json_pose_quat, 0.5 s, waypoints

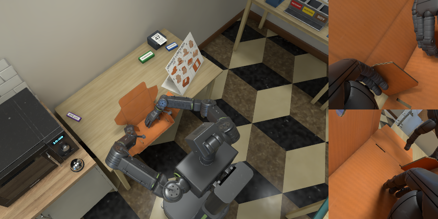R 541 -93 793, 1 2 -100, 10 99 2, 81, tips 13 -7 103, 18 89 104, 3 89 105, -11 90 102, -24 88 86. L 574 69 831, 8 -6 -100, -87 49 -10, 39, tips 13 -13 105, 18 -65 105, 3 -65 105, -11 -66 102, -23 -68 92. Base. Camera -106 399 2437, 36 -33 -87, -70 -71 -2
{"right": {"position": [0.541, -0.093, 0.793], "rotation": [0.005, 0.052, 0.999, 0.011], "gripper": 0.081, "thumb": [0.013, -0.007, 0.103], "index": [0.018, 0.089, 0.104], "middle": [0.003, 0.089, 0.105], "ring": [-0.011, 0.090, 0.102], "little": [-0.024, 0.088, 0.086]}, "left": {"position": [0.574, 0.069, 0.831], "rotation": [0.021, -0.504, 0.862, -0.045], "gripper": 0.039, "thumb": [0.013, -0.013, 0.105], "index": [0.018, -0.065, 0.105], "middle": [0.003, -0.065, 0.105], "ring": [-0.011, -0.066, 0.102], "little": [-0.023, -0.068, 0.092]}, "base": [0.000, 0.000, 0.000]}

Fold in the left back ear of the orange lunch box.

{"right": {"position": [0.541, -0.095, 0.785], "rotation": [0.000, 0.054, 0.999, 0.000], "thumb": [0.011, -0.006, 0.103], "index": [0.018, 0.089, 0.105], "middle": [0.002, 0.090, 0.106], "little": [-0.023, 0.088, 0.086]}, "left": {"position": [0.592, 0.016, 0.807], "rotation": [0.010, -0.641, 0.767, -0.013], "gripper": 0.040, "index": [0.018, -0.067, 0.105], "middle": [0.003, -0.066, 0.105], "little": [-0.023, -0.067, 0.092]}}
